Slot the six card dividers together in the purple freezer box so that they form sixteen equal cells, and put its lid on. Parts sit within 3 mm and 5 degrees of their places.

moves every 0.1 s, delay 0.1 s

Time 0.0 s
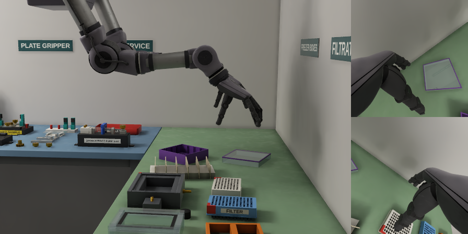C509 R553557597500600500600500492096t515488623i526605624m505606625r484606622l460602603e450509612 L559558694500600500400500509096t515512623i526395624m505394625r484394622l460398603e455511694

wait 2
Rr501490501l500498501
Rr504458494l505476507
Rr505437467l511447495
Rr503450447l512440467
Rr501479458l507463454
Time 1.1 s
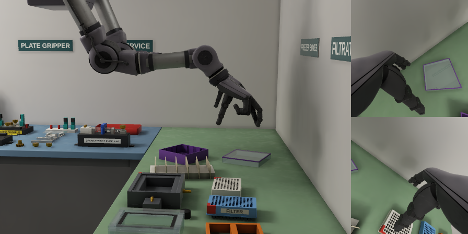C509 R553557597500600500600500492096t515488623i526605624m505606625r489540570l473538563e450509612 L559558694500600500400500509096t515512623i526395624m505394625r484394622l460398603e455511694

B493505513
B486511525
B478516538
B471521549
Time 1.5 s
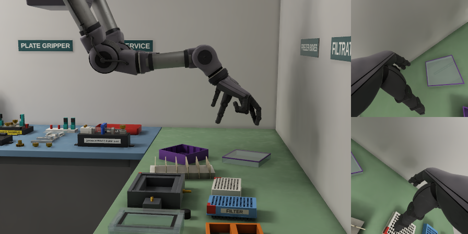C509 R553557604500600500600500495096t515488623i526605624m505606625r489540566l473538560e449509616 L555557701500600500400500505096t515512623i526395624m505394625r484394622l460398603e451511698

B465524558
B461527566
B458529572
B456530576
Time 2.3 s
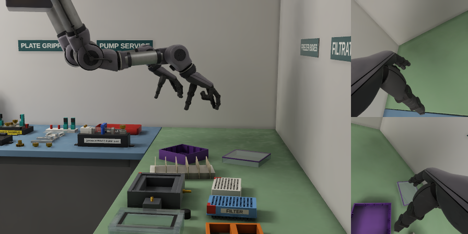C509 R526557686500600500594500534096t515488623i526605624m505606625r489540566l473538560e426509656 L490557776500600500406500466096t515512623i526395624m505394625r484394622l460398603e395511732

B465524560
B470521552
B476518541
B483513530
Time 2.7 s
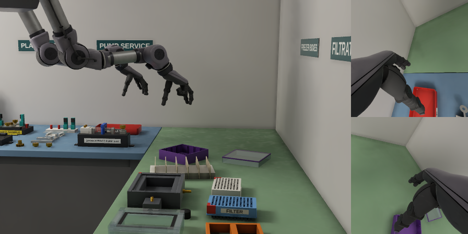C509 R503558718500600500586500551096t515488623i526605624m505606625r489540566l473538560e410509671 L451558801500600500414500449096t515512623i526395624m505394625r484394622l460398603e366511740

B491507518
hold
hold
hold
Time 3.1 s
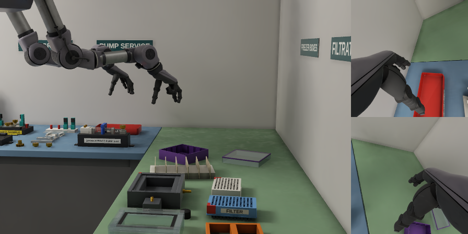C509 R494558728500600500583500556096t515488623i526605624m505606625r489540566l473538560e404509675 L437558807500600500417500444096t515512623i526395624m505394625r484394622l460398603e356511742

hold
hold
hold
R500501500 L500501500
R500506500e500506500 L500506500e500506500
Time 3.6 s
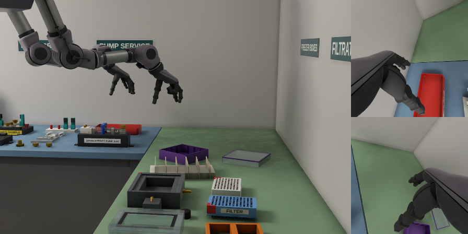C509 R495557728500600500583500556096t515488623i526605624m505606625r489540566l473538560e405509675 L438558807500600500417500444096t515512623i526395624m505394625r484394622l460398603e357511742

R500514500e500514500 L500514500e500514500
R500521500e500520500 L499521500e500520500
R500526500e500521499 L500526500e499521500
R500526500e500521499 L500526500e500521500
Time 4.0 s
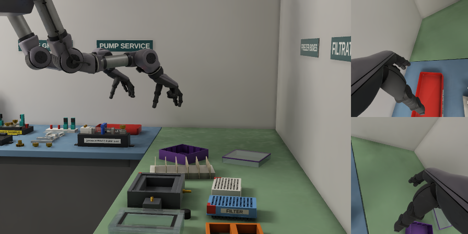C509 R495563728500600500583500556096t515488623i526605624m505606625r489540566l473538560e405514675 L438563807500600500417500444096t515512623i526395624m505394625r484394622l460398603e357515742

R500522500e500521500 L500522500e500521500
R500520500e500522500 L500520500e500522500
R500521500e500522500 L500521500e500522500
R499521500e499521500 L500521500e500521500
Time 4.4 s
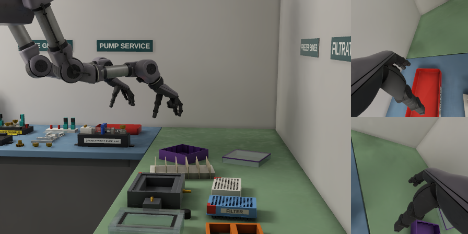C509 R495573728500600500583500556096t515488623i526605624m505606625r489540566l473538560e405523674 L438573807500600500417500444096t515512623i526395624m505394625r484394622l460398603e357525742

R500520500e500520500 L500520500e500520500
R500516500e500520501 L500515500e500520500
R500508500e499515501 L500508500e501515499
hold
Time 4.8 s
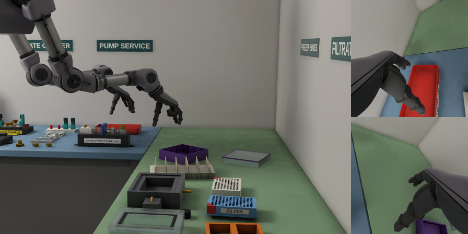C509 R495582728500600500583500556096t515488623i526605624m505606625r489540566l473538560e405532674 L438582807500600500417500444096t515512623i526395624m505394625r484394622l460398603e357533742

hold
hold
hold
R504501487500502500500t500501500i500499500m500499500
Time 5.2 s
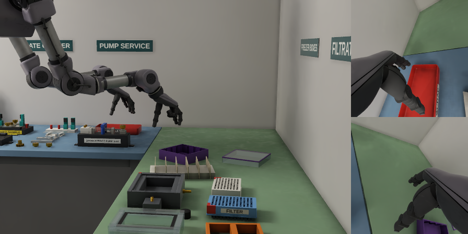C509 R495582728500600500583500556096t515488623i526605624m505606625r489540566l473538560e405533675 L438582807500600500417500444096t515512623i526395624m505394625r484394622l460398603e357535742

R508501473500504499500t500504501i500496501m500496500
R511501458500506499500t500507501i499493501m500493500
R513501448500508499500t500509501i499491501m500490500
R516501442501509499500t500510500i499490500m500489500
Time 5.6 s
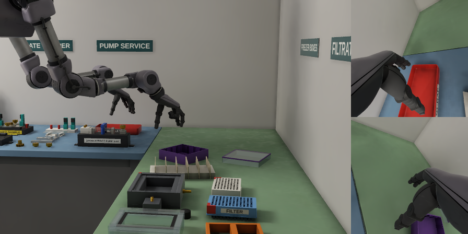C509 R497582718501600500586499552095t515492624i525601625m505602625r489540566l473538560e405536668 L438582807500600500417500444096t515512623i526395624m505394625r484394622l460398603e357535742

R517501441501509499500t500510500i499490500m500489500
R516501442500509499500t500511500i499490500m500489500
R516501441500509498500t500511500i499490500m500489500
R516501441500509498500t500511500i499490500m500489500
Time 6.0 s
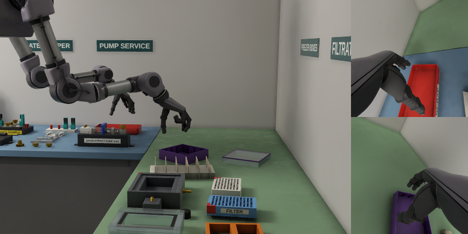C509 R504582693503600501592497540068t515505624i524588626m505588625r489540566l473538560e408539649 L438582807500600500417500444096t515512623i526395624m505394625r484394622l460398603e357535742

R516501440500509499500t500511500i499490500m500490500
R516500441500509499500t500510500i499489500m500490500
R517500441500509498500t500510500i499489500m500489500
R516501442500509498500t500509500i499489500m500489500
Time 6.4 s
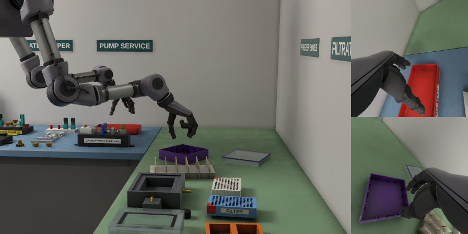C509 R511583667505600501596495527041t515518624i523574626m505575625r489540566l473538560e411537627 L438582807500600500417500444096t515512623i526395624m505394625r484394622l460398603e357535742

R516501441500509499500t500510500i499493500m500490500
R516501441500509499500t500509500i499494500m500495500
R516501442501509498500t500504500m500496500
R514505449501508498500m500499500
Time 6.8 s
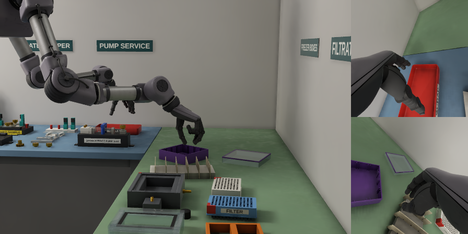C509 R518583642507600501599493514018t515530624i522564626m505563625r489540566l473538560e415530608 L438582807500600500417500444096t515512623i526395624m505394625r484394622l460398603e357535742

R511511457500506499500t500503499i500496499m500497499r500500499l500500499
R507519473499504499500t500502500i500499500m500499500
R503524488
R501517497500501500500i500501500m500501500
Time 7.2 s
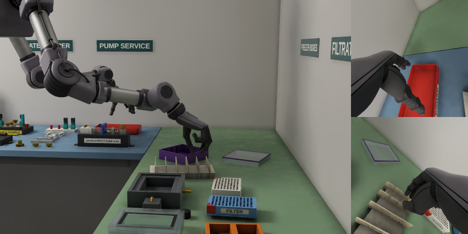C509 R523587624508600501600491505012t515533624i522560625m505560625r489540566l473538559e418525601 L438582807500600500417500444096t515512623i526395624m505394625r484394622l460398603e357535742

R500505500r500500501
hold
hold
R500510500
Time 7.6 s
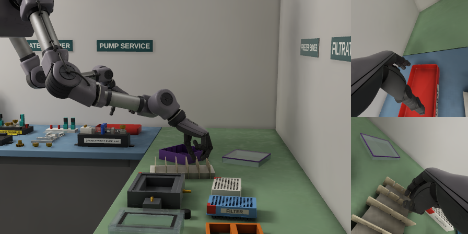C509 R524591623509600501600491504013t515533624i522561625m505561625r489540566l473537559e418527603 L438582807500600500417500444096t515512623i526395624m505394625r484394622l460398603e357535742

R501517499
R501513500
hold
R500500499
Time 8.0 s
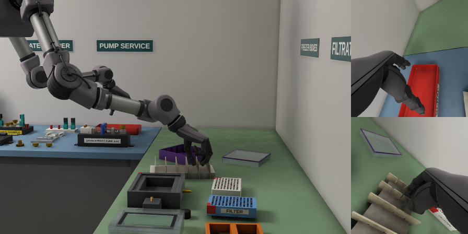C509 R524596623508600501600492504013t515533624i522561625m505561625r489540566l473537559e418528606 L438582807500600500417500444096t515512623i526395624m505394625r484394622l460398603e357535742

hold
hold
hold
R501500499
hold
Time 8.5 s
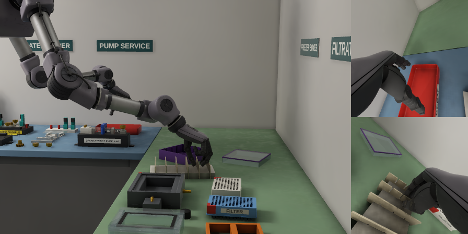C509 R524596623509600501600491504013t515533624i522561625m505561625r489540566l473537559e418528606 L438582807500600500417500444096t515512623i526395624m505394625r484394622l460398603e357535742

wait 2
Rt500502500i500498500m500499500
Rt500505500i499495500m500496500
R500501500t500505500i499495500
Rt500505500i499494500m500495500
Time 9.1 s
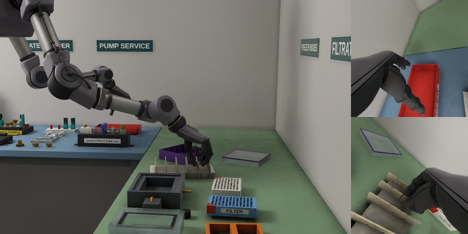C509 R524596623509600501600491504009t515535625i521559626m505560625r489540566l473537559e419528606 L438582807500600500417500444096t515512623i526395624m505394625r484394622l460398603e357535742

Rt500505500i499494500m500495500
R500497500t500505500m500495500
R500485500t500500499i500498499m500495500
R500471500t500507498i500495498m500499499r500500499
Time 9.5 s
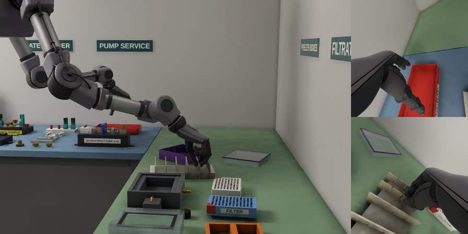C509 R524596623509600501600491504000t515539625i521553626m505554626r489540566l473537559e418528606 L438582807500600500417500444096t515512623i526395624m505394625r484394622l460398603e357535742

R500462503500498500500t501513495i499493497m500497497r500500497l500500498
R498462508500496500500t502518494i499492497m500496497
R494475522500489500500t502516494m500495497r500500497l500500497
R489490538500482500500r500500497
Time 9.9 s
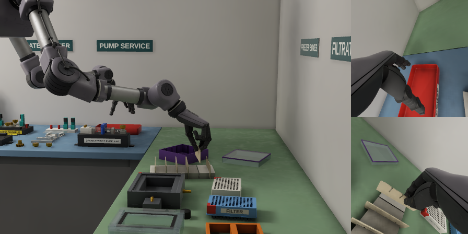C509 R524582624509600500599491507000t515540624i521553626m505553625r489540564l473538558e418523597 L438582807500600500417500444096t515512623i526395624m505394625r484394622l460398603e357535742

R485501551500476500500i499491496m500494497r500500497l500500498
R483504559500471500500r500500497l500500498
R483504561501469501500
R483504560501470501500t502514495r500501497l500501498
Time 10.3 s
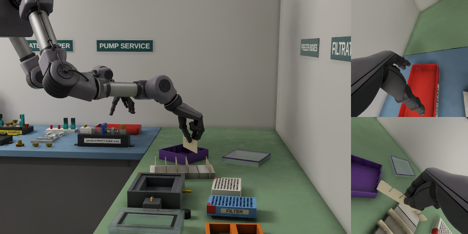C509 R518580644509600503591491539000t515541624i521553626m505553625r489540560l473538555e416527602 L438582807500600500417500444096t515512623i526395624m505394625r484394622l460398603e357535742

R485503556501473500500
R487505547500477500500
R491511532500484500500i499491497r500501498l500501498
R495516519501490500500
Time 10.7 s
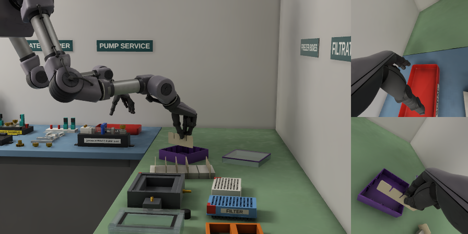C509 R511582667507600506569491572000t515541624i521553626m505553625r488541558l473538553e418532615 L438582807500600500417500444096t515512623i526395624m505394625r484394622l460398603e357535742

R497512508
R499504502
hold
hold
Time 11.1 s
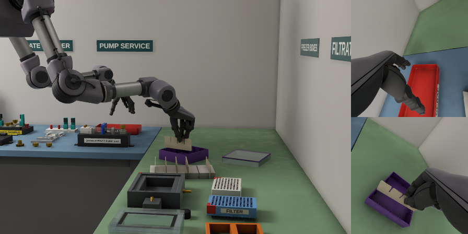C509 R510587673506600507563491577000t515541624i521553626m505553625r488542556l472539551e418533620 L438582807500600500417500444096t515512623i526395624m505394625r484394622l460398603e357535742

R502500500499504501500
R502500501498507500500
R501500501498505499500
R499501501497502498500
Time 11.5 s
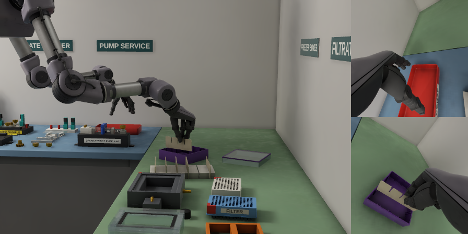C509 R510587672506600505567492574000t515541624i521553626m505553625r488542556l472539551e417534621 L438582807500600500417500444096t515512623i526395624m505394625r484394622l460398603e357535742

R499504500498500498500
R499506501
R500505500
R500504501501500501500t503515494r500501500l500501499
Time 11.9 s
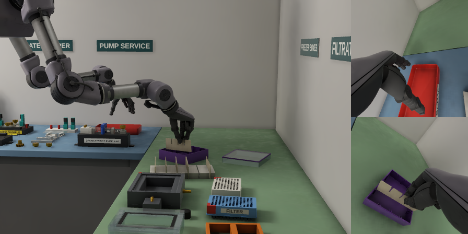C509 R510588673508600503567492574000t515541624i521553626m505553625r488542556l472539551e416535623 L438582807500600500417500444096t515512623i526395624m505394625r484394622l460398603e357535742

R500505500502500503500
R501507498503500504500
R502509498503500503500
R502512498
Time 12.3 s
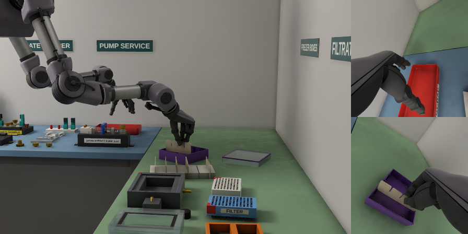C509 R510590673505600505568493573000t515541624i521553626m505553625r488543556l472540550e417534623 L438582807500600500417500444096t515512623i526395624m505394625r484394622l460398603e357535742

R501513500
R500512500
R500508500
R500505500
